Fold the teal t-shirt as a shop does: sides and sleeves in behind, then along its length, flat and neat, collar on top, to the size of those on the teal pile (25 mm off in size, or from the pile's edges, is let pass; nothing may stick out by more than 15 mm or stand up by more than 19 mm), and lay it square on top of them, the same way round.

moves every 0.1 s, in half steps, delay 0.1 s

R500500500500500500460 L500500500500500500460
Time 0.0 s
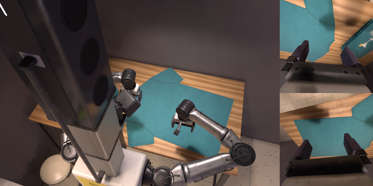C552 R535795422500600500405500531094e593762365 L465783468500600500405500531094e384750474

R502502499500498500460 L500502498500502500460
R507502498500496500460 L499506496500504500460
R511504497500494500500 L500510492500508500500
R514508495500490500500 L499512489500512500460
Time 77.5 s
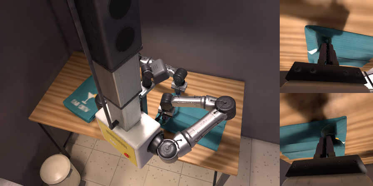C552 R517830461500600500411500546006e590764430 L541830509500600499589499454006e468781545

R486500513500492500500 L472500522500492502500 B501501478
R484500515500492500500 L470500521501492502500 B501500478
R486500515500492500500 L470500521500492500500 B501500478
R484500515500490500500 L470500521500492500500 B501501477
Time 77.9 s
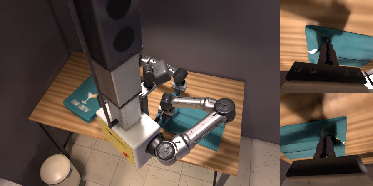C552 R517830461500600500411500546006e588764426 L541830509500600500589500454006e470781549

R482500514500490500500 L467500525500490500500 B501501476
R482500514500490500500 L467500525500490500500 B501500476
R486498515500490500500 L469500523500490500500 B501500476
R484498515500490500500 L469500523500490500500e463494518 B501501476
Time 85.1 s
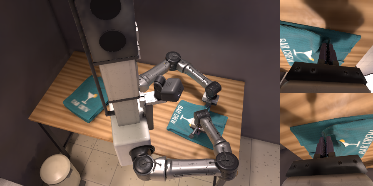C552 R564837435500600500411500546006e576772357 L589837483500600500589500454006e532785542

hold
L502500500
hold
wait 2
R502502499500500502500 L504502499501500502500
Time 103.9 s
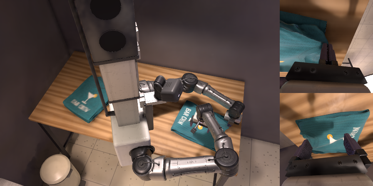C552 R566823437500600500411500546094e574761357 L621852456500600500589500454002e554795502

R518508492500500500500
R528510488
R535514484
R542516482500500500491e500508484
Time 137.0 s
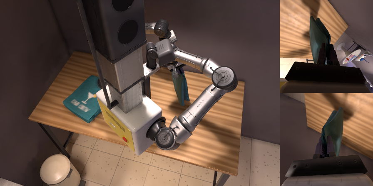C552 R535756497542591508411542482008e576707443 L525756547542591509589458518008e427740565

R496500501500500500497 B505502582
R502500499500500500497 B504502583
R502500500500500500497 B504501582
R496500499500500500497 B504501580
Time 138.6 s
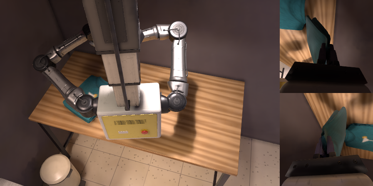C552 R462756529523591536452542423008e533707519 L419756556522591536548458577007e341740501

R500500500500498500497 B500500518
R500500500500500500497 B500500510
R500500500500500500497
R502500500500500500497
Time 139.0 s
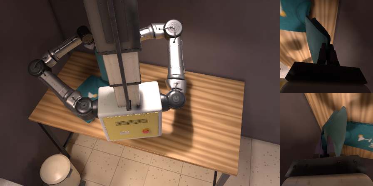C552 R456756528521591537456542421008e527707523 L412756553520591537544458579007e337740494

R502500500500500500497
R500500500500498500497
hold
R500498500498500500497
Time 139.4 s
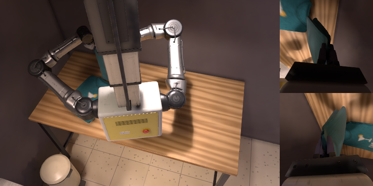C552 R456756528521591537456542421008e528707523 L412756553520591537544458579007e337740494

R500498500498500500497
hold
hold
hold
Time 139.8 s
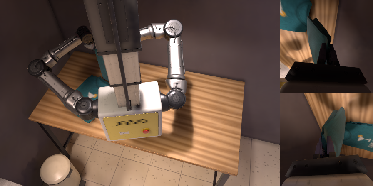C552 R456756528521591536456542420008e528707523 L412756553520591537544458579007e337740494

hold
hold
hold
hold
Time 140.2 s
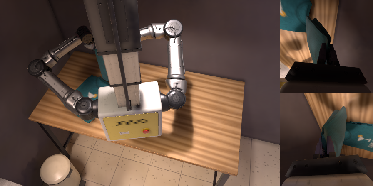C552 R456756528521591536456542420008e528707523 L412756553520591537544458579007e337740494

hold
hold
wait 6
R497500503 L497500505
R492502508500500500500 L493502511500502500500
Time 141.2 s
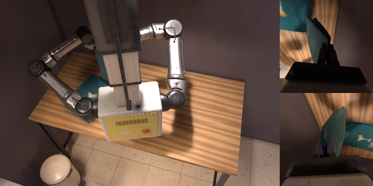C552 R456756528521591536456542420008e528707523 L412756553520591537544458579007e337740494

R484504517500502500500 L487504519
R478504523500504500500 L481504528500504500500
R470506528500504500500 L475504535500504500500
R468506531500504500500 L474506539500504500500
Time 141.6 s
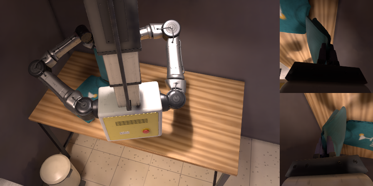C552 R453757532521591536455542421008e524708524 L409757557521591537546458578007e337741494

R467508533502506500500 L473508543500506500500
R467508535502506500500 L473506543500506500500
R465506533500504500500 L473506543500506500500
R465506533500504500500 L473506543500506500500
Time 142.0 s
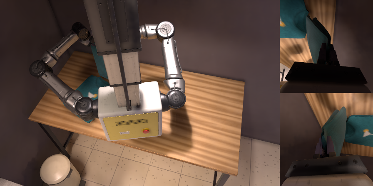C552 R446759539523591535451542423008e517711525 L403759566522591535549458576007e338743495

R467508533502506500500 L471506540500504500500
R467508533502506500500 L471506540502504499500
R470506530500504500500 L474506537502504499500
R475504525500504500500 L480504530500504500500e508496508
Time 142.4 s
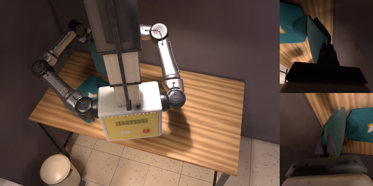C552 R437760547525591534447542426008e506715525 L396760577525590535552457574007e340746498

R484504517 L486502521
R489502510 L492502515500502500500
R495500505 L496502507
hold
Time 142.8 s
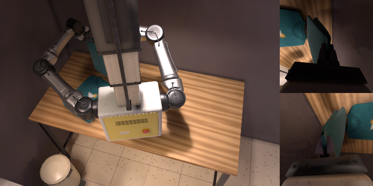C552 R434761550525591534446542427008e503716525 L393761581525591534554458573007e341745499

hold
hold
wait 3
R502500500500502500500 L502500500 B500500501
R504500501 L505500503 B500500503
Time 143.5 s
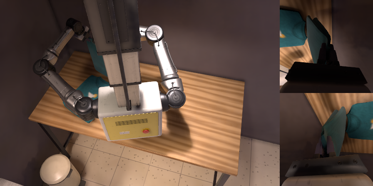C552 R434761550525591534446542427008e503716525 L393761581525591534554458573007e341745499

R506500501 L509500504500502500500 B500500504
R508500502500502500500 L511500505 B500500505
R512500503 L513500505500502500500 B501500506
R514500501500502500500e511492499 L517498506500504500500 B501499508
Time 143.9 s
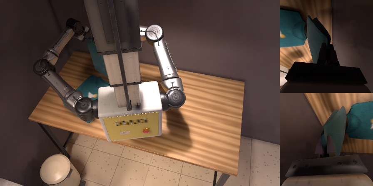C552 R434761550525591534446542427008e503716526 L393761581525591534554458573007e341745499

R516498502500504500500 L520498509500504500500 B500499509
R518498502500504500500 L523500508500504500500 B500500510
R517500504500504500500 L522500510500504500500 B501500512
R519500505500506500500 L526498513500504500500 B501500513
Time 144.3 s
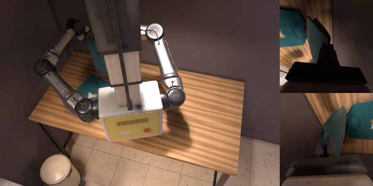C552 R434761550525591534446542427008e504715527 L393761581525591534554458573007e342745498

R524500504500506500500 L530500514500506500500 B501500514
R526500504500506500500 L532500512500506500500 B501499515
R526500504500506500500 L532500512500506500500 B501499516
R528500505500506498500 L535498515500506500500 B501500517
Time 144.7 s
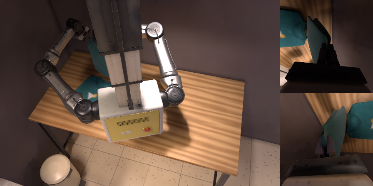C552 R434761550525591534445542428008e504715530 L393761581525591534554458573007e343745497

R530498505500506500500 L535498515500506500500 B501500518
R532498506500508500500 L539500516500508500500e526492521 B501499519
R533500506498508500500 L543500517500508500500 B501499520
R533500506498508500500 L543500519500508500500 B501500521
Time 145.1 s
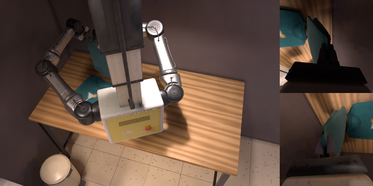C552 R434761550525591534446542427008e504714534 L393761581525591534554458573007e345744496

R532500506500508500500 L541500518500508500500 B501500521
R533500506500508500500 L543500517500508500500 B501499522
R537500507500508500500e531492501 L547500518500508500500 B501499523
R539500508500508498500 L549500520500508500500 B501499523
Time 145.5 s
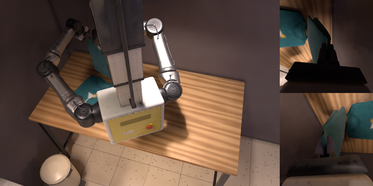C552 R433761550525591534446542427008e503714538 L392761580525591534554458573007e348743494

R537498507500508500500 L547498520500510500500 B501499523
R537498507500510500500 L549500520500510500500 B502499524
R537500507500510500500 L550500521500508500500e535490523 B502499524
R539500508500510500500 L549498520500508500500 B501499524
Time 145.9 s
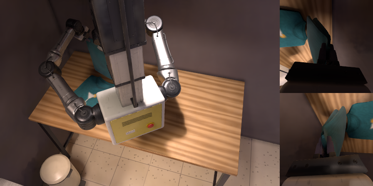C552 R433761550525591534446542427008e503713543 L392761581525591534554458573007e352742492

R540500506500510500500 L549498520500510500500 B501499524
R540500506500510498500 L550500521500510500500 B501499525
R539498510500508498500 L548498522500510500500 B501499524
R537498507498508500500 L549498520500508500500 B501499524
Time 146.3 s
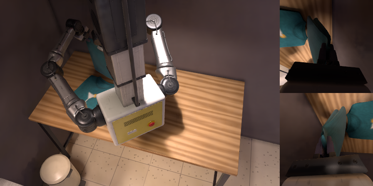C552 R433761550525590534446543427008e502713547 L392761581525591534554458573007e355742491

R537500507498510500500e534494502 L549500520500508500500 B501499524
R539500508500510500500 L549500520500510500500 B501499524
R537500507500508500500 L547500520500510500500 B501499523
R535500507500508500500 L547500520500508500500 B501499523
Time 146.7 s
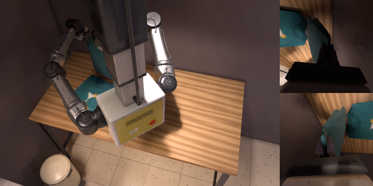C552 R433761550525591534446542427008e501713551 L392761580525591534554458573007e359741489

R535500507500508500500 L547500520502508500500 B501499523
R535500507500508500500 L543498519502508500500 B501499522
R533500508500508500500 L543500519500508500500 B500499521
R531498508500508500500 L543500519500508498500e534492519 B500499521
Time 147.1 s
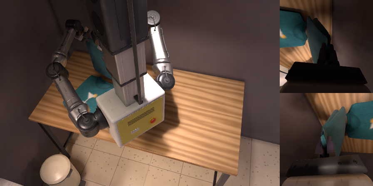C552 R433761550525591534447542427008e500713555 L392761580524591534554458573007e363741488

R532500506500508498500 L541500516500508498500 B501500520
R529500507500508500500 L535498517500506500500 B501500519
R527500507500508500500 L535498517500506500500 B500499518
R530498505500506500500 L537500515500508500500 B500499517
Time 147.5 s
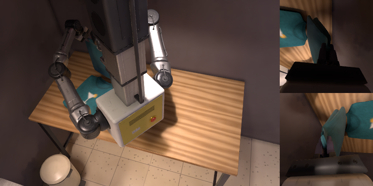C552 R432761550525591534446542427008e499714559 L391761580525590535553457573007e368740486

R526498504500506500500 L533500515500506500500 B501499516
R521498505500506500500 L528498513500504500500 B501499515
R521500505500504500500 L528498513500506500500 B501499514
R521500505500504500500 L528500513 B500500513
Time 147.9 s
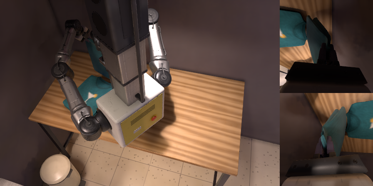C552 R432761550525591534446542427008e498714561 L391761580525590534553457573007e372740485

R519500505500504498500e516496500 L522500512500504500500 B500500512
R516500502500504498500e515494499 L520500509500504500500 B500500511
R514500503500504500500 L517500508500504500500 B500499510
R514500503 L517500506 B500499508
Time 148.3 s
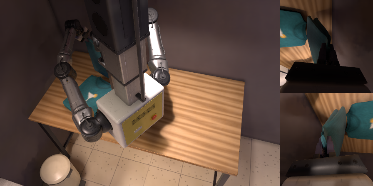C552 R432761550525590535447543427008e497714563 L391761580525590534553457573007e376740485

R512500503498502500500 L513500505500502500500 B501500507
R508498502 L511498507 B501500505
R504498501500502500500 L505498505 B500500504
R506500501 L508500502 B500500503
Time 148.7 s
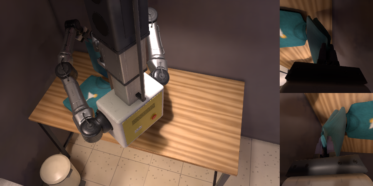C552 R432761550525591534447542426008e496714564 L391761580525590535553457573007e378739485

hold
L500500500500502500500
hold
hold
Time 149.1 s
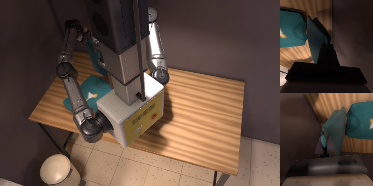C552 R432761550525591534447542426008e496714565 L391761580525590534553457573007e378739484

hold
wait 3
R502502499500502500500 L504502501
R505506497e505488495 L506506501500502500500
R506510500e506484491 L507510504
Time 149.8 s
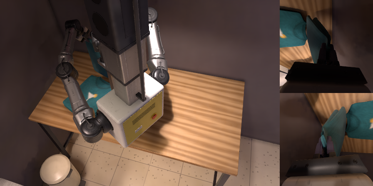C552 R432762550525591534446542427008e496714565 L391761580525590534554457573007e378739485

R505512503e505490495 L505514505
R505518505e504500501 L505518505
R505522505 L503522505
R503526503 L503528505
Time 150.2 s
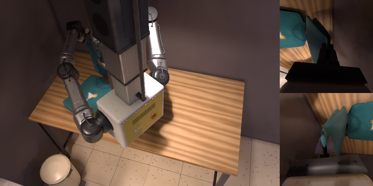C552 R433765550525591534446542427008e497712564 L392765581525590534554457572007e379741485

R501530502 L501530502
R500534500 L500532500
R497536495 L497534497
R494530490 L494530492
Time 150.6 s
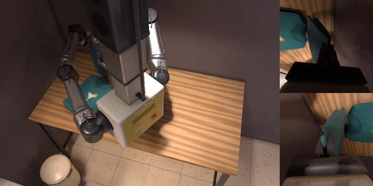C552 R434773550525591534446542427008e496716566 L393773581525591534554458573007e377747485

R491522487 L489522487
R484514482 L483514479
R480508474 L478510474
R477506469 L478506472
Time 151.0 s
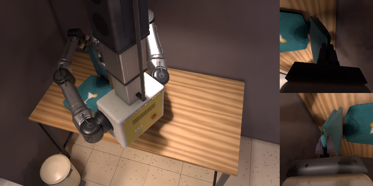C552 R431777547525591534446542427008e492717566 L390777578525590534554457572007e372749482

R478504472 L478504472
R478502474 L478502472
R478502472 L478502472e465500475
R480504472e468490488 L480502472e469498476
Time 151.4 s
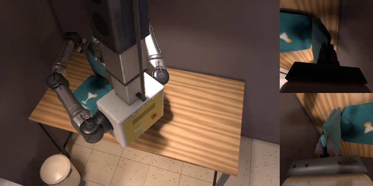C552 R426777541525591534446542427008e485717564 L385777571525590534554457573007e363751477

R480504472 L480504472e469502476
R480504474 L480506474
R480506474 L480508474
R480508472 L480506474
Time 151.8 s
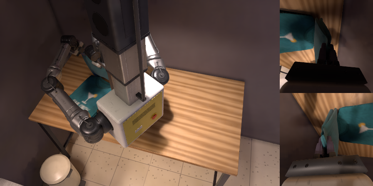C552 R422779535525591534446542427008e478716561 L381779565525590534554457573007e356752471

R480510472 L478508474
R480512474 L480512474
R480512474 L482514475
R482514475 L482514475
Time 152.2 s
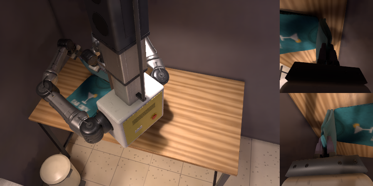C552 R417781529525591534446542427008e471716559 L376781559525590534554457572007e350754465

R481514477 L480514474
R481514477 L481514477
R483516477 L481516477
R483518477 L483518477
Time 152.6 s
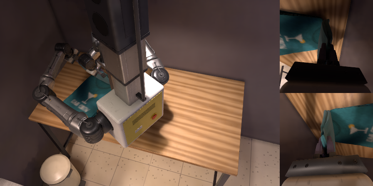C552 R413784523525591534446542427008e464718556 L372784554525590534554457572007e345757460

R483518477 L483518477
R483520477 L483520479e483502477
R484520480e473504485 L483520479e485504478
R486518482e476504488 L486518482
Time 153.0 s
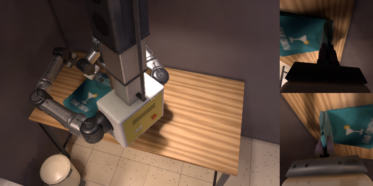C552 R410789518525591534446542427008e457720554 L369789549525591534554457573007e341759455

R487516484 L489516485
R491514487 L491516487
R492510490 L492510490
R496508493 L493508494
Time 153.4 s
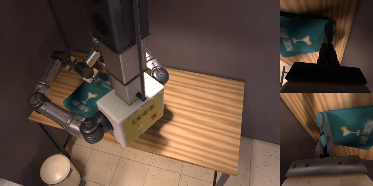C552 R407792515525591534446542427008e453722551 L366792546525590534554457572007e339761451

R497504497 L495504497
R499502498 L499502498
hold
R500500500
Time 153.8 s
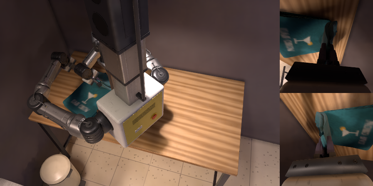C552 R407793514525591534446542427008e451723551 L366793545525590534554457572007e338762450

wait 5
R500502498 L498502500
R499504496 L497504497
R497506495502502500500 L495508495
R496510493 L496510493
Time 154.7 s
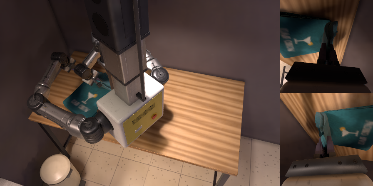C552 R407794514525591534446542427008e451723550 L365794544525590534554457573007e338762449

R494514490500500500500 L494514492
R492518490 L490518489
R489520487 L489520487
R487522484 L487522484
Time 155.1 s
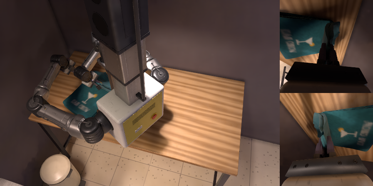C552 R405797512525590534446543428008e448725549 L364797542525590534554457572007e337764447

R487524484 L487524484
R490526483 L487526484
R488524483 L487524484
R485524484 L488524483
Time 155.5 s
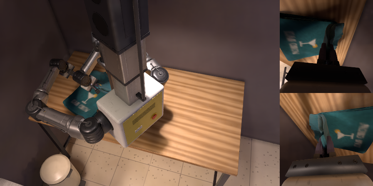C552 R402803508525590534445543428008e442730546 L361803538525590534554457573007e335768442

R487524484502500499500 L487524484500500498500
R489524485 L487524484
R488524483500498500497 L488524483
R488524483500498500497 L488526483
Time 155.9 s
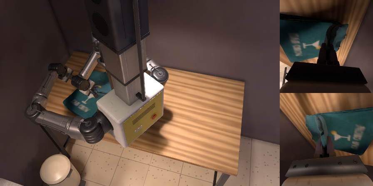C552 R400808505526590535446544428008e439733543 L358808535526590534554457572007e334771439

R487526484500500498497 L485526484502500500500
R487526484500500498497e480510481 L487524484502500499500
R488524483502500500497e479512478 L487524484e493506478
R487522484502500500497 L487524484
